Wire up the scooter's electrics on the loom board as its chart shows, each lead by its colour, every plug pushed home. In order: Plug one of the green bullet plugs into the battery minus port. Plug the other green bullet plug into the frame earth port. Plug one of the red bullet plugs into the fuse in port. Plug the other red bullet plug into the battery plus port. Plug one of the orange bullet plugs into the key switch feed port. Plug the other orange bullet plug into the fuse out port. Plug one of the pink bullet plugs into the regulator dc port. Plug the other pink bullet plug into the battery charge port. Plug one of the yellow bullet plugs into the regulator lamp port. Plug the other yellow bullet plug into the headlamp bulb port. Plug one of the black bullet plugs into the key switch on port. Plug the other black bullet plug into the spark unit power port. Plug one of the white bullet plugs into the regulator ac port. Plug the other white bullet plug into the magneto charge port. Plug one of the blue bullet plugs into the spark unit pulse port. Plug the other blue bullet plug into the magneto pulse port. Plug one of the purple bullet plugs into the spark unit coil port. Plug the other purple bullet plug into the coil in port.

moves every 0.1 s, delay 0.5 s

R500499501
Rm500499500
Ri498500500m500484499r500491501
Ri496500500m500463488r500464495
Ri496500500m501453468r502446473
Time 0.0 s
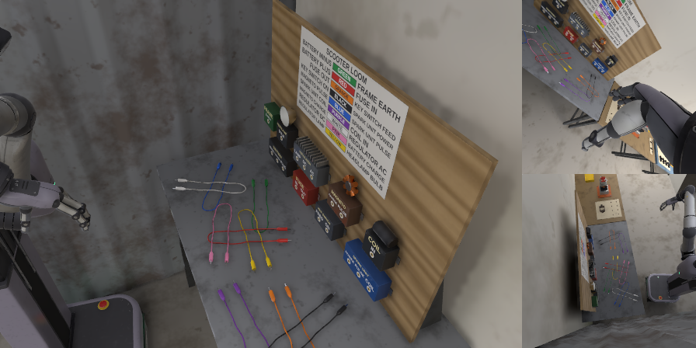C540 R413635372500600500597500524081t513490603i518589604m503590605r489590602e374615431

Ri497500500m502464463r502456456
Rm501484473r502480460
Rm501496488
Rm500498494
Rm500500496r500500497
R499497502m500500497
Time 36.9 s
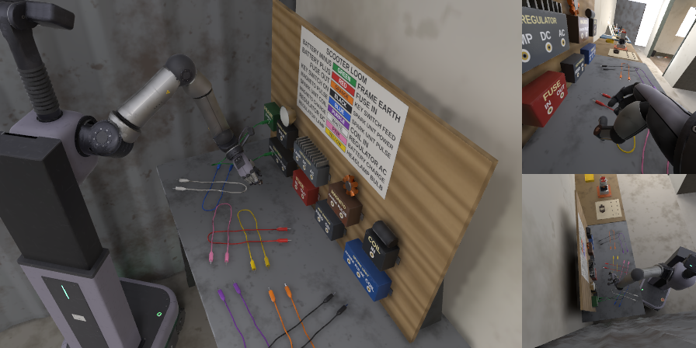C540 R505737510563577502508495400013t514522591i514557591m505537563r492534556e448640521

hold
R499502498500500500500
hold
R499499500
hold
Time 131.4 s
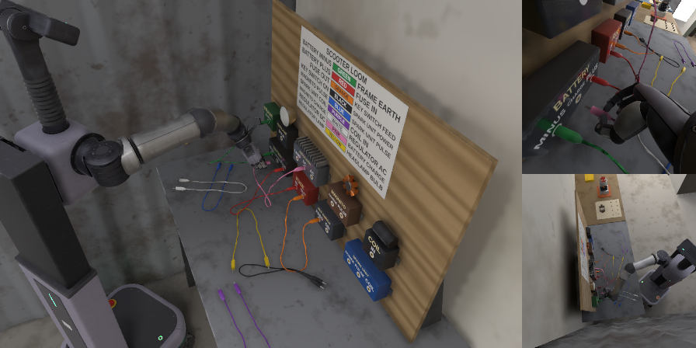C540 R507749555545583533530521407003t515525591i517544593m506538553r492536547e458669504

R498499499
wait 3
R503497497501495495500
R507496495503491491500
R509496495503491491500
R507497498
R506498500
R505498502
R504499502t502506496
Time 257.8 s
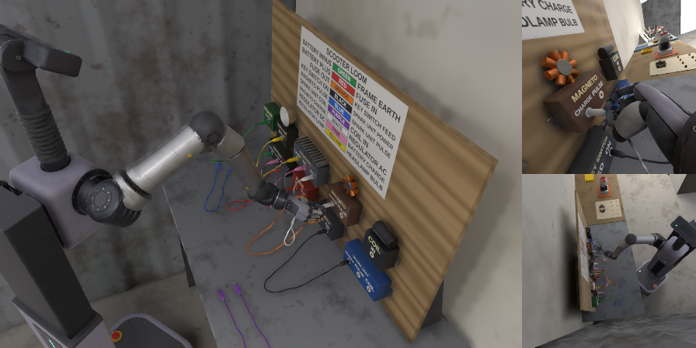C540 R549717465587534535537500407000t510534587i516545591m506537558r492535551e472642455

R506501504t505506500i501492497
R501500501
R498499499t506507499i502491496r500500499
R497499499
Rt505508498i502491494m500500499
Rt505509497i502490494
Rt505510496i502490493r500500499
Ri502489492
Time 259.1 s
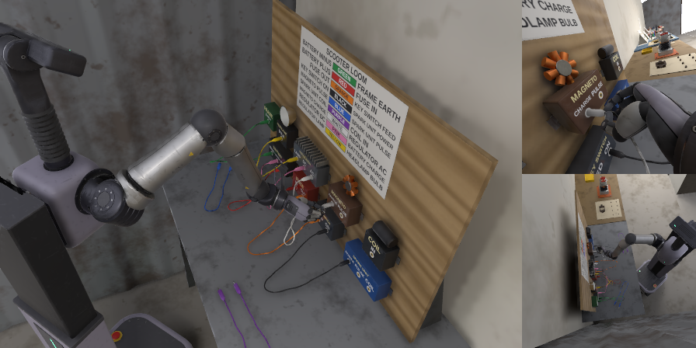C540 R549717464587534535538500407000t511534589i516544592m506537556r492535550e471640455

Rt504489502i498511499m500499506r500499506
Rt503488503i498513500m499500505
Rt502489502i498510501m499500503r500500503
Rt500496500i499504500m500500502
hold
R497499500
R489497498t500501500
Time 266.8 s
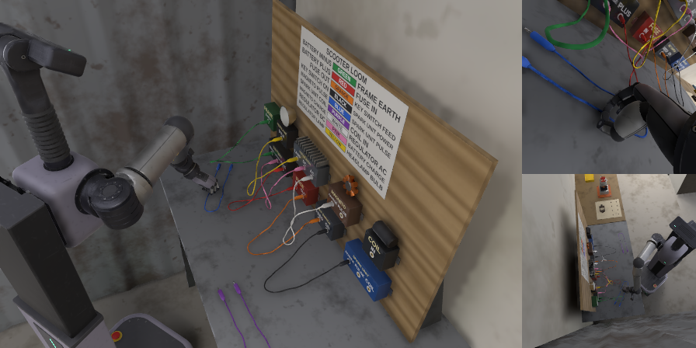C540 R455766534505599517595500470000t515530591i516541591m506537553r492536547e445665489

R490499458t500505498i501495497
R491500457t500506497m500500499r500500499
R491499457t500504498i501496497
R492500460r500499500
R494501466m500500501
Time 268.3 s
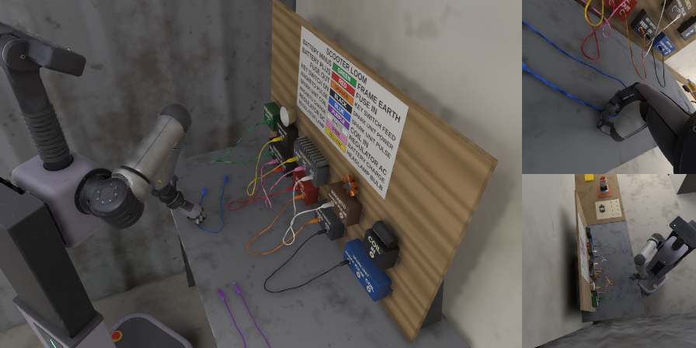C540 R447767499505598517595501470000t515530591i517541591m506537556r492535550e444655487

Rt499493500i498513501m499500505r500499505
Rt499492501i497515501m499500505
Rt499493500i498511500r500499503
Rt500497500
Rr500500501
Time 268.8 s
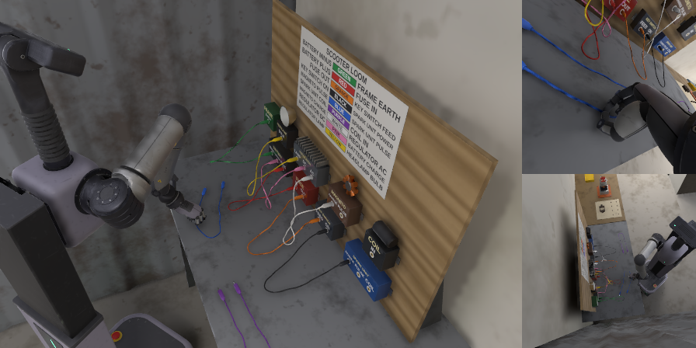C540 R447767499505599516595501470000t515530590i516543591m506537558r492535551e444655487

hold
R500494499
R500486499
R502471502502499499500
R506455509506497497500
R513448521511494495500
R520451536515491493500
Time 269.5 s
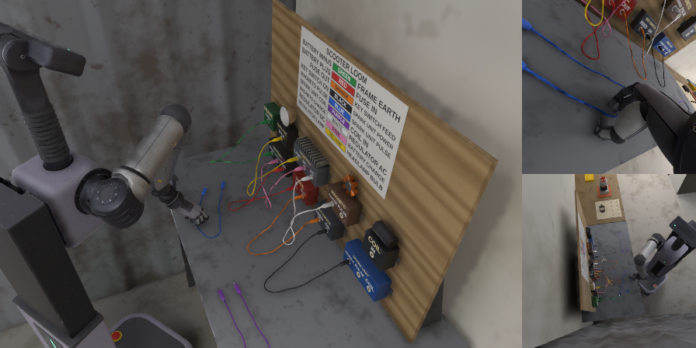C540 R447767499505599516595501470012t514522591i514557591m505537562r492534556e444655487

R526464548518490492500
R530478557519489492500
R532494561520488492500
R532508562520488493500
R528520555518489494500
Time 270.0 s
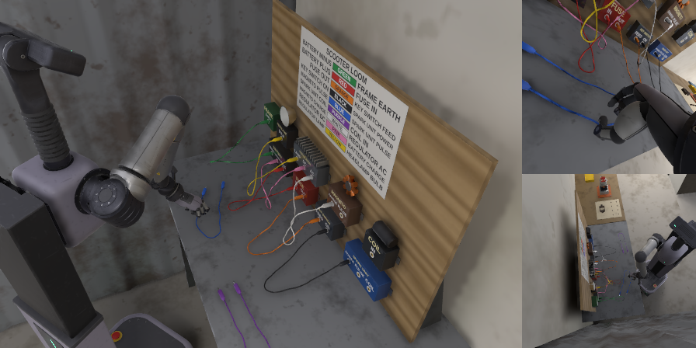C540 R450752504507596525597499474012t514522591i514557591m505537562r492534556e445642481

R521529544515491496500
R513528529510494497500
R506520516506496498500
hold
hold
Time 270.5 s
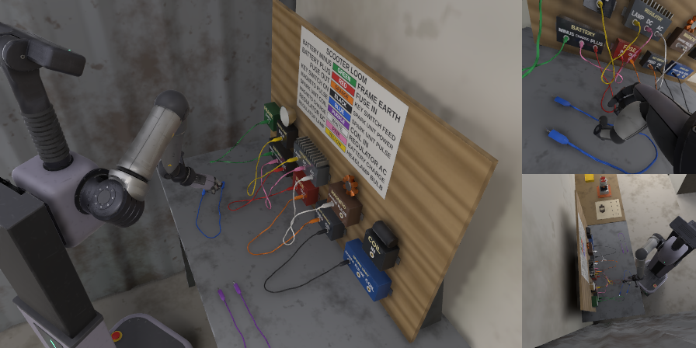C540 R462749527511586550599495488012t514522591i514557591m505537562r492534556e446645482

hold
hold
hold
hold
R501510511500499500500
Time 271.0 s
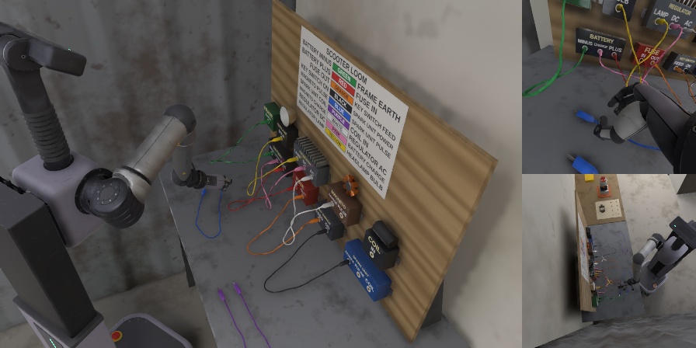C540 R466756535510581558600493493012t514522591i514557591m505537562r492534556e447655486

R502520521
R503527523
R502527519
R501522511
R500516506
hold
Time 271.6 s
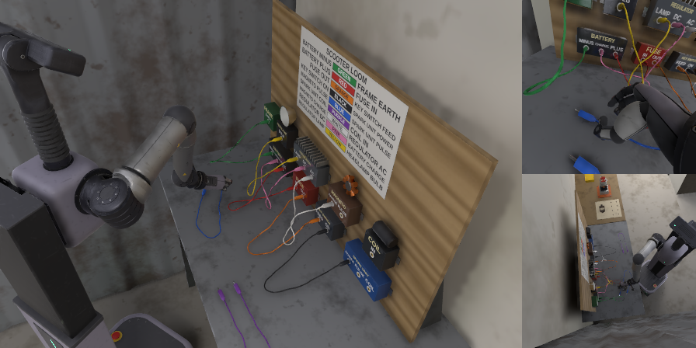C540 R466758537509581558600493494012t514522591i514557591m505537562r492534556e447658486

hold
hold
hold
hold
Rt499499501
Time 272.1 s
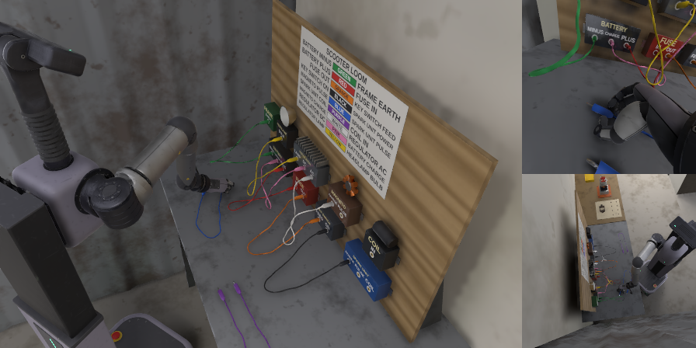C540 R467767542509581558600493494012t515522590i514557591m505537562r492534556e446667488

hold
Rt499503501i500496500
Rt500504500i501495500
hold
Rt499503500i500495500
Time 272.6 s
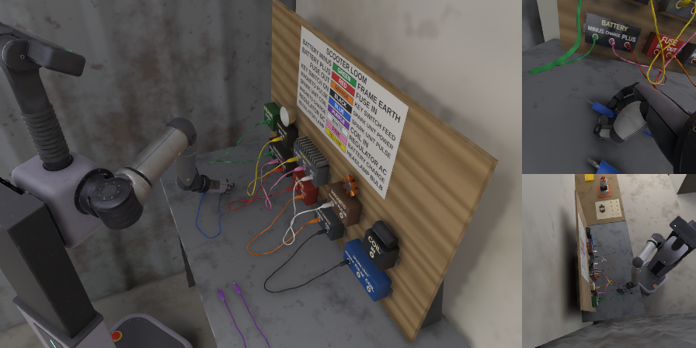C540 R467767542509581558600493494012t515523590i514557591m505537562r492534556e446667488

Ri500495500
Ri500495500
Rt499502500i501495500
Rt499499500i500499499
Rt500502499i501496498r500500499
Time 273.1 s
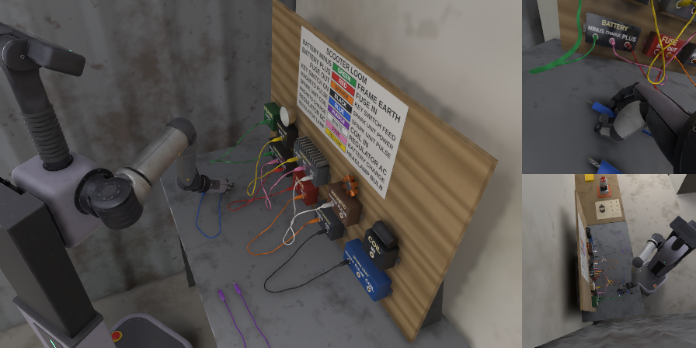C540 R467767542509581558600493494006t515526590i515552592m505537562r492534556e446667488

Rt500506498i501493497m500500497r500500497
R499499499t500507498i501493497
R501491496500501500500
R503481491500503500500i502493496m500500497r500500498
R510468477500511501500t500505498i501495497r500500498
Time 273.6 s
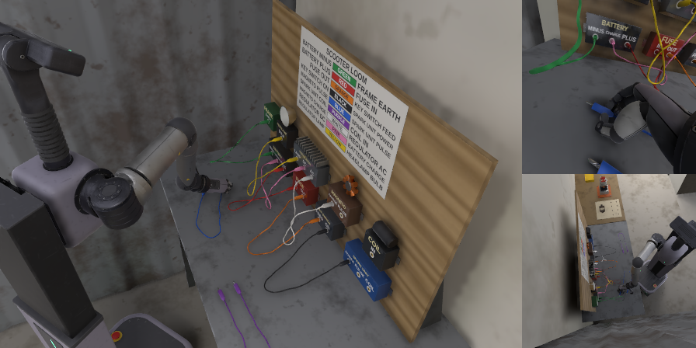C540 R467767542509581558600493494003t515527590i516548592m505537562r492534555e446667489

R516460461500519501500t500503499i500497498r500500498
R522460445499525502500m500500498r500501498
R526464435499528502500i500496498
R527470429499529502500t500505498i501495498
R528475426499529502500i501494497m500500498r500501498
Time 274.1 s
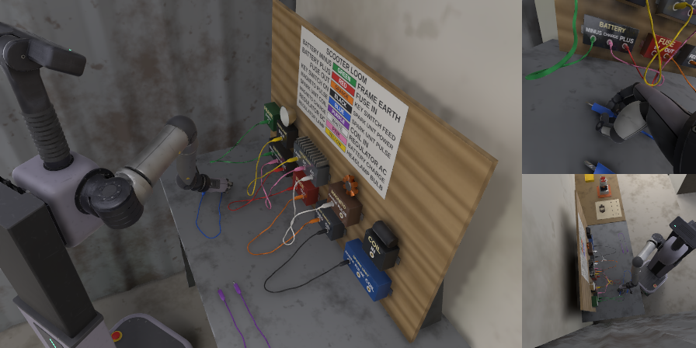C540 R469761539512581558599493489002t515528590i516547592m505537557r492534551e447663487

R528478425499528502500t500506498
R528480424499527502500t501507497i502493496m500501498
R528482423499527502500r500501499
R528484422499526502500i501493496
R529486422499526502500
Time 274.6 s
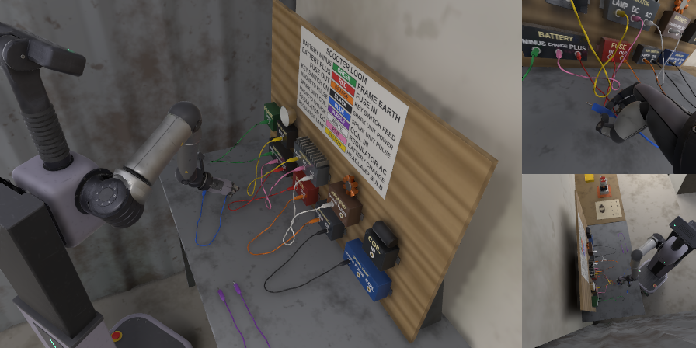C540 R478750517527582551591496458002t514527590i515547592m505537555r492535549e454648479

R529487423499525502500e518482461
R530488423500524502500t501506498i501494497
R531489423500523501500t501505498r500500499
R532490424500521501500t501503499i501496499
R534492424500520501500i501497499m500499501r500499501
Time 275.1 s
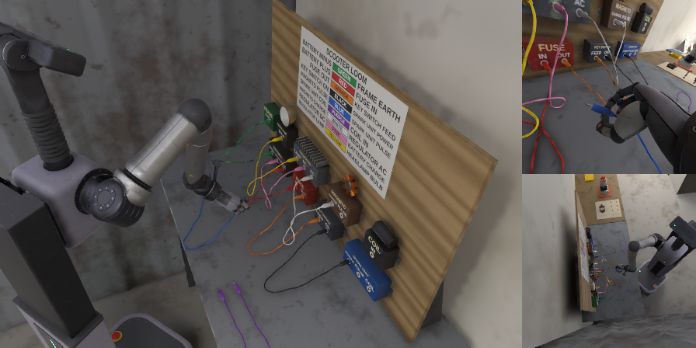C540 R491743484541583536568498427002t514528590i515547592m505538553r492536548e463639465

R536493426500519501500t500503499m500499502r500499502
R539495427500517501500i500496498
R544497429500514501500t500504498i500496497
R549500432500510501500t500503499i500496498
R556504439
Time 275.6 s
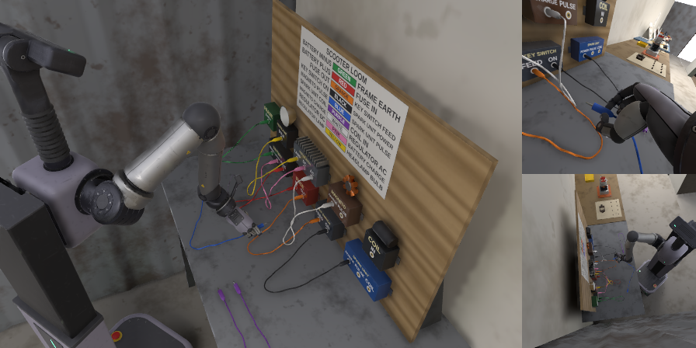C540 R505739454548584524545499411003t515527591i516547592m505537553r492536547e469633449

R562507447t500504498i501495497
R568512459t500505498
R572515472t500506498i501494497m500501499r500500499
R574519487t501507497i501494497r500501499
R572520500i501493496m500501498
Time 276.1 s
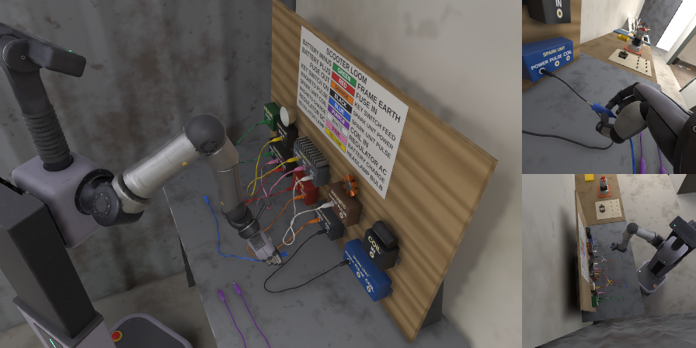C540 R521739430550585517531501405003t515527591i515547592m505537555r492535549e473632434

R562519508r500501499
R549516512
R531511510
R516505507
Rt500506498i501494497
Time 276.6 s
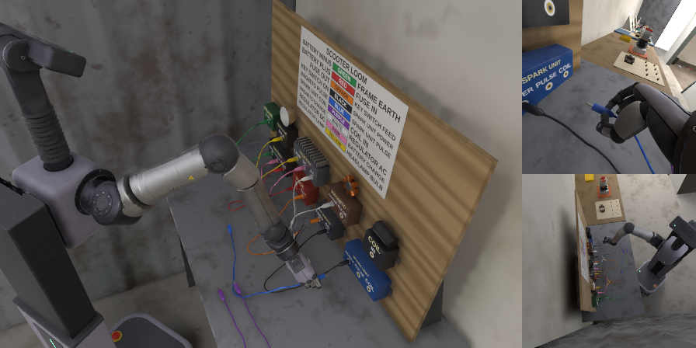C540 R551746420550585516530500405002t515528590i515547592m505538553r492536548e481645431

Rt501504498i501496498
Rt500503499m500499501r500499501
Ri501497498m500499502r500499502
Rm500499503
hold
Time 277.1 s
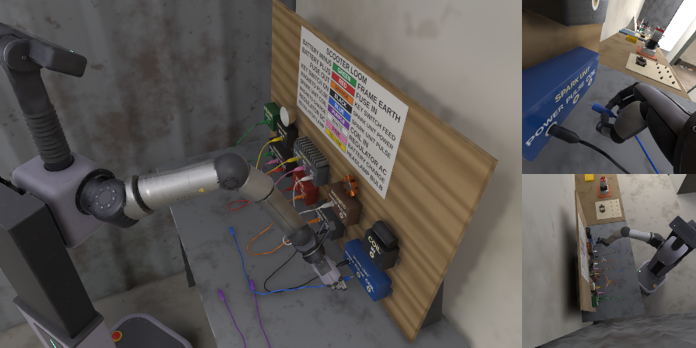C540 R561750422550585516530500405002t515528590i515547592m505538553r492537547e485655432

hold
hold
R499499501
hold
hold
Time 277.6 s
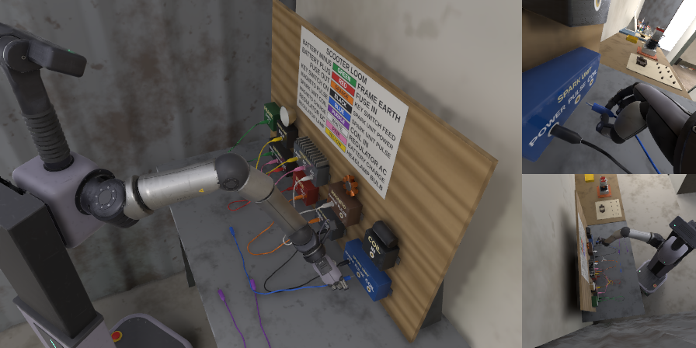C540 R561750423550585516530500405003t514527591i516547592m505537555r492536549e485655432

R499499501
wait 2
R505499502499499501500
R510499503498499503500
R511499503
R509499502
R506499502500500501500
R504499502
R504499502
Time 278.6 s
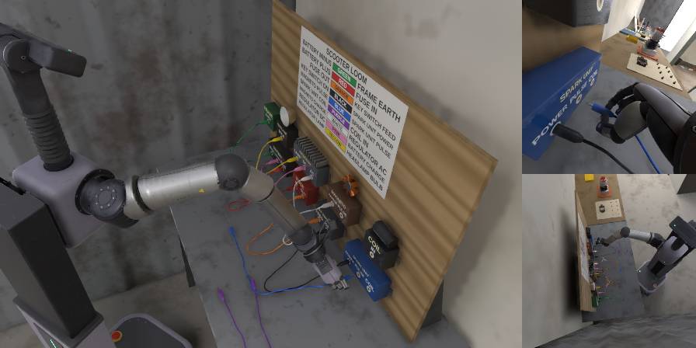C540 R563750424549586515531500405003t514527591i516547592m505537556r492536549e485656432

R503499503500499499500
hold
R502499502t502504498
Rt502505498i500495498m500500499
Rr500500499
